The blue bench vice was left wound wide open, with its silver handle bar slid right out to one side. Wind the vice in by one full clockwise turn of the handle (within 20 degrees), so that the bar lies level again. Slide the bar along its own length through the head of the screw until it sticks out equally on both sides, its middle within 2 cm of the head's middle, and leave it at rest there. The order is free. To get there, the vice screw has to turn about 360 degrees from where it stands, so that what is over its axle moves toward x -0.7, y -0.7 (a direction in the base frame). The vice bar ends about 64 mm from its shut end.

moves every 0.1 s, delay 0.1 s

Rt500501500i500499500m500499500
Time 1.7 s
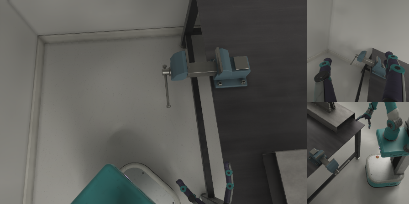C573 R532638244466507594586461534106t500437622i510562623m490562623e526573195

R496502507497498496500t500509500i500491500m500491500
R490505519494495490500t500512500i500488500m500488500
R482508533489491482500t500511500i500489500m500489500
R476512543485488475500t500509499i500490499m500490499
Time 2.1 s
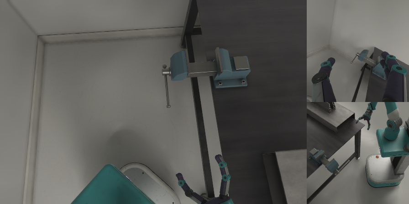C573 R529640250462517591579455541092t500446623i510553624m490553624e524571198

R472514546484487472500t500507499i500490499m500490499
R472514543485487472500t500506500i500489500m500489500
R473514538487488472500t500506500i500488500m500488500
R473513534489489472500t500507500i500488500m500488500
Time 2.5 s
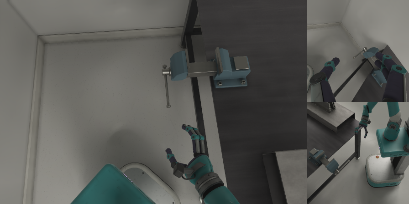C573 R517646269460552576546440566072t500454622i510541623m490541623e507564209

R474513531491488471500t500507500i500488500m500488500
R475514528493486470500t500508500i500488500m500488500
R476515526494485469500t500508500i500495500m500495500
R476515524495484468500t500508500i500495500m500495500
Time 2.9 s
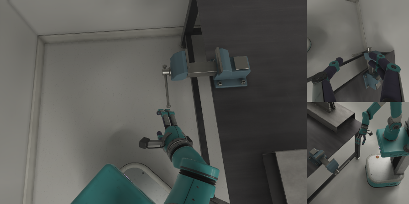C573 R506653281475575561505438578050t500463622i510527623m490527623e494561212

R476516521496483466500t500510500i500497500m500497500
R477518519496482464500t500503499i500496499m500496499
R478520517495480462500t500512498i500489498m500489498
R479521516494480461500t500503500i500499500m500499500
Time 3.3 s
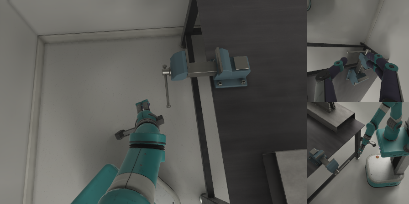C573 R496661290503585553454454576038t500471622i510524623m490524623e488562217

R481522516494480460500t500510498i500494499m500494499
R483524514493480459500t500500501i500504501m500504501
R486526512492480457500
R491528511491480455500
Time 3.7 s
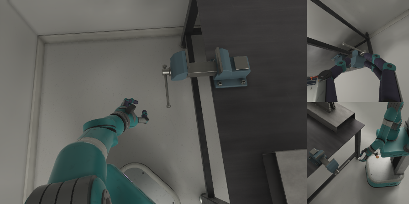C573 R489672296538578550419502558028t500478621i510520623m490520623e477568234

R498528509489482455500
R505529508487484456500
R512529508485486456500i500501500m500501500
R519529508483489456500
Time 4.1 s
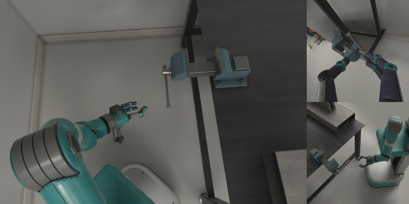C573 R489684300568550553429564531032t500476622i510523623m490523623e459588253

R521527506483492461500
R521524504485494467500
R519519503489496475500
R515514501491497482500
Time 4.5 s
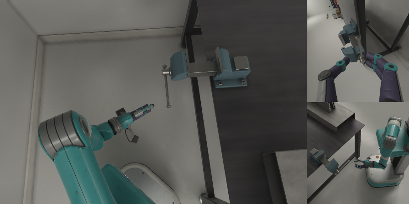C573 R498694303582520553473596506033t500476622i510523623m490523623e454615265

R508508500494498489500
R504503500
R501501500
hold
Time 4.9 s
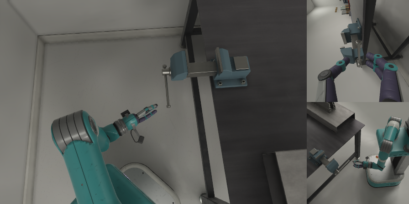C573 R501697303583512554486599498033t500476622i510523623m490523623e456624268

Rt500501500i500499500m500499500
R507501507t500505500i500495500m500495500
R519504518
R526506523t500505500i500495500m500495500
R526506520t500505500i500495500m500495500
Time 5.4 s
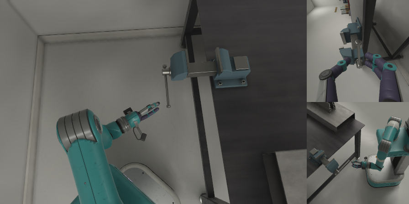C573 R505698307583512554486599499027t500479622i510520623m490520623e460625270

R521504514501500500500t500505500i500495500m500495500
R514502509t500505500i500495500m500495500
R507501505500500500500t500505500i500495500m500495500
R503500502t500505500i500495500m500495500
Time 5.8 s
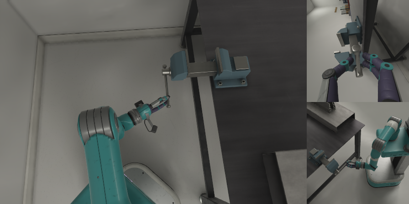C573 R514700314583512554486599499016t500485622i510515623m490515623e469628273

Rt500505500i500495500m500495500
Rt500505500i500495500m500495500
Rt500499500i500495500m500495500
Ri500495500m500500499
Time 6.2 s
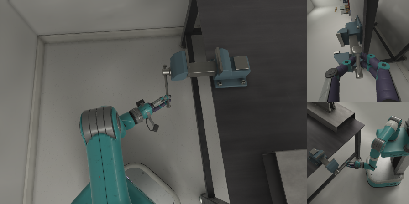C573 R515700314583512554486599499007t500489623i510510623m490511624e470628273

Rt500499499i500497500m500500499
Rt500508497i500498498m500495498
R500504500504501503500t500512496i500494497m500491497
R500510501510501506500
R499517504517502510500
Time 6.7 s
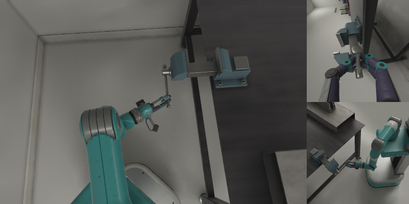C573 R515701314584512554484599502004t500490622i510507623m490510623e470629273

R499523509523503515500t500509496
R498526517530504519500i500494497
R498527526535505522500i500493497m500491497
R497522533537505524500t500511495m500490496
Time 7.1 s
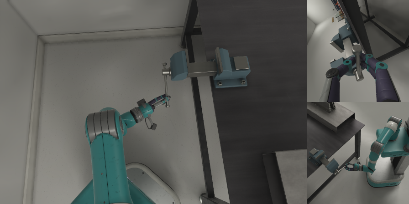C573 R515710318584512554465587535004t500490622i510507623m490510623e470639273

R497513536537505524500t500512495i500492496m500489496
R497504536536504523500m500490496
R496497535535504523500
R495492531535504523500t500513494i500496498
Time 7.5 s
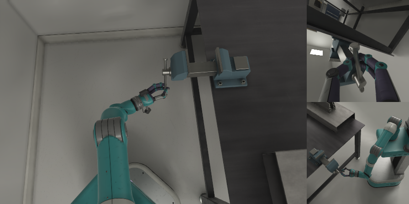C573 R514716333584512553447540575001t500490622i510504622m490507623e472652271

R495490527536504522500
R496489523536504522500m500495498
R495489522537504523500
R494488520539505524500
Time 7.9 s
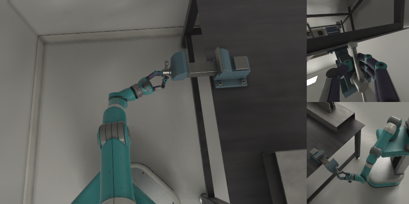C573 R514713345584512553450478584000t500490622i510504622m490504622e473658270

R494485518541505525500m500498499
R495482515543505526500m500499500
R495481513544505527500
R494480510541505525500i500496498m500497498
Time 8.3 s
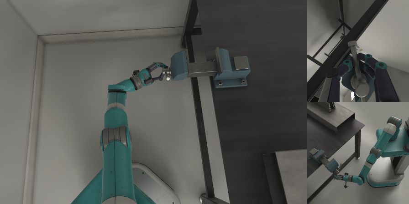C573 R513708352584512553477419555000t500490623i510505622m490503621e474663268

R494482506535505522500
R494485503528503517500t500514493
R494488501520502512500m500498499
R495491500512501508500
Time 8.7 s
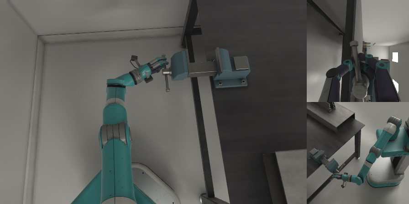C573 R513701354584512553511401506000t500490623i510506623m490503621e474657270

R495495500505501503500m500497499
Ri500493497
hold
Rt500512494m500496498
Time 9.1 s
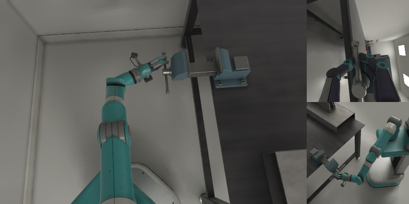C573 R513700355584512553518402494001t500491623i510508623m490504621e473655271

Rt500506497i500496499m500498499
R494498500t500499500i500501500m500501500
R491498499t500498500i500502500m500502500
R489498499t500498500i500503500m500502500
R487498494494499497500t500498499i500504500m500501499
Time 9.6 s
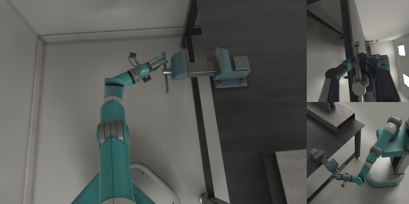C573 R511699354584512553518402494007t500487623i510509623m490509623e473655271

R485498485486498492500t500493499i500509500m500507499
R486496479475496484500t500490499i500511500m500513500
R487496477463495477500
R489498477456494472500t500495500m500508501
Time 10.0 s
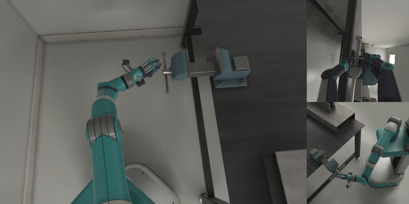C573 R505698348583512554500402522022t500480622i510518623m490516622e468646272

R492499479453494470500
R495499481452494470500
R497500484454494472500
R498500485457494473500
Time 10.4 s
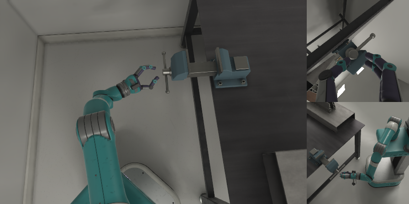C573 R502698339583512554459449575030t500477622i510521623m490521623e465637272

R500500485459494474500
R502500485459495474500
R502501485460495475500
R501500486460495475500
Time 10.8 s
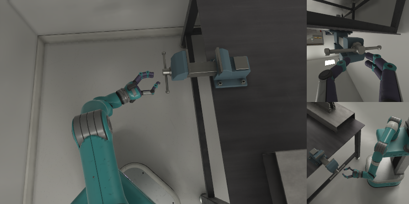C573 R502698332583512554445520581030t500477622i510522623m490521623e463633272

R502500486460495475500
R503501487460495475500
R504501488459494474500
R505501490462494476500
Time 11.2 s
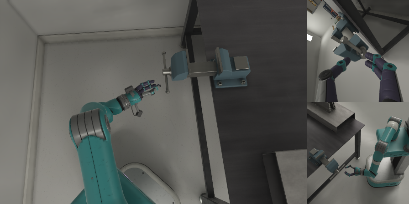C573 R503698326583512554459579545030t500477622i510522623m490521623e463631271

R507501494468496480500
R509501498476497485500
R509502500484498490500
R507501501491499494500
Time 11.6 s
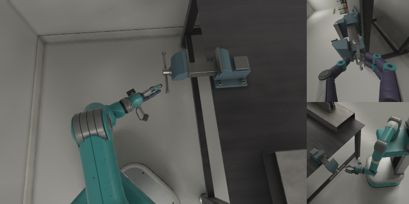C573 R506699324583512554483598504030t500477622i510522623m490521623e464630272

hold
hold
R502500501t500501500i500499500m500499500
R509502507t500505500i500495500m500495500
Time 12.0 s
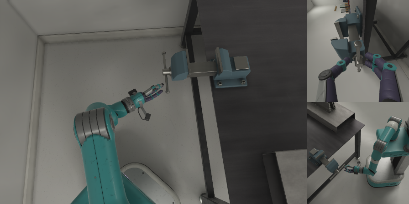C573 R507699324584512554486599499030t500477622i510522623m490521623e466630272

R516503512501500501500
R516502511t500505500i500495500m500495500
R511501508t500505500i500495500m500495500
R505501504t500505500i500495500m500495500
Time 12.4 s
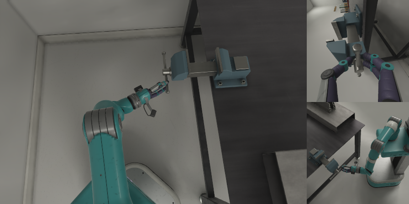C573 R513700329584512553486599500020t500482622i510517623m490516623e470632273

Rt500505500i500495500m500495500
Rt500505500i500494500m500495500
Rt500505500i500494500m500495500
Rt500505500i500494500m500495500
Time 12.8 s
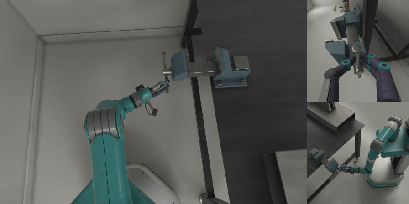C573 R514700329583512554485599500008t500488622i510511623m490511623e471632274

Rt500500499i500494500m500499500
Rt500502499i500498499m500498499
R501500500501500501500t500506498i500496498m500495498
R500503500507501504500t500511496i500494497m500492497
R500506500513502508500t500513494i500492496m500490496
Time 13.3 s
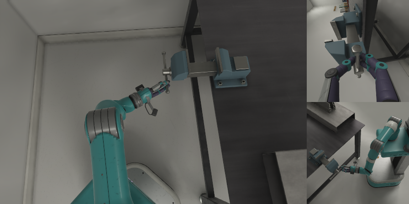C573 R514700329583513554485599500005t500489622i510507624m490510623e471632274

R500510502520503512500
R500513503526504517500t500513494
R499516506533505521500i500494497
R499518510537506523500
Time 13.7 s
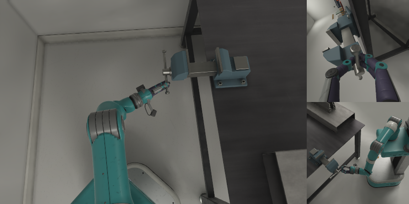C573 R514704330584512554468591529003t500490622i510506623m490509623e471637274

R499517514538505524500
R498514516537505523500
R497510518537505523500
R497507520536504522500i500497499m500493497
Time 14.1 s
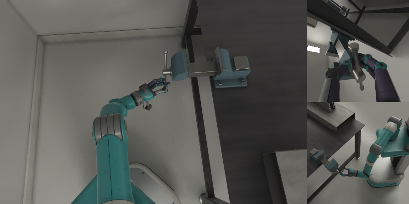C573 R514711335584512553448546572001t500490622i510504622m490507623e472647273

R496503521536504522500
R495499522536504522500t500513494m500496498
R495494522537504523500
R495491521539505524500t500512494
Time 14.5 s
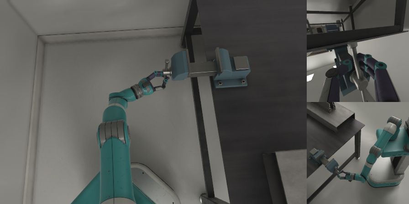C573 R514713344584512553449484585000t500490622i510504622m490505622e473657270

R495487519541505525500i500496498m500498500
R495484516543505526500m500499500
R495481514544506527500t500513494
R495479511544506527500m500497498
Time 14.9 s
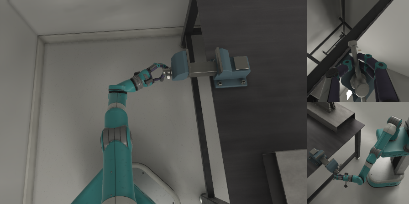C573 R514708351584512553474424559000t500490622i510505623m490503621e474663268

R494481507540505524500
R495483504534504520500
R495486502525503515500
R495489500517502511500m500498499
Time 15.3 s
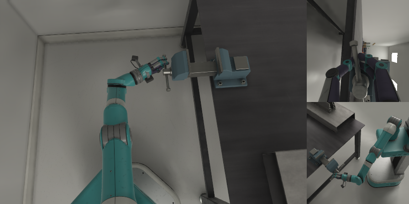C573 R514701355584512553511401506000t500490622i510506623m490502620e474658270

R495492500509501506500i500494497
hold
hold
hold
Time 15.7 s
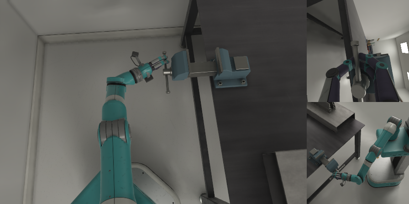C573 R514699355584513553521403490000t500490622i510507623m490503621e474653271

R494498500t500506497i500496498m500498499
R493498499t500499500i500499500m500499500
R491498499t500498500i500501500m500501500
R489498499t500498500i500502500m500502500
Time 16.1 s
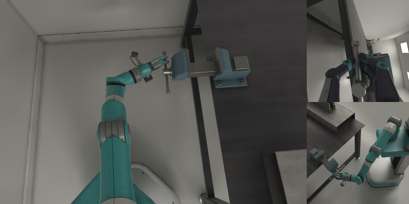C573 R513699354584513553521403490005t500488623i510508623m490506622e473653271

R485498495t500498499i500504499m500501498
R481497489t500494499i500509500m500505498
R476492484t500486500i500516500m500517500
R472487481t500479500i500523501m500525502
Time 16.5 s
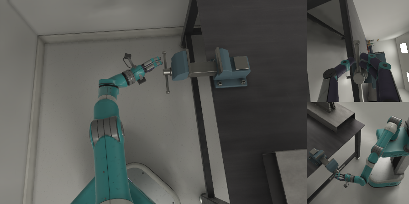C573 R505698351584513554521403490013t500484622i510513623m490510621e469649272

R473485482t500477500i500524500m500527502
R478486486i500518500
R487491492
hold
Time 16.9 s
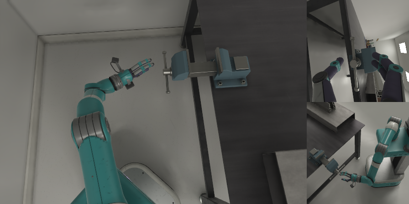C573 R495692344583513554521403490062t500461623i510537624m490537624e462637271

hold
R500500500
hold
hold
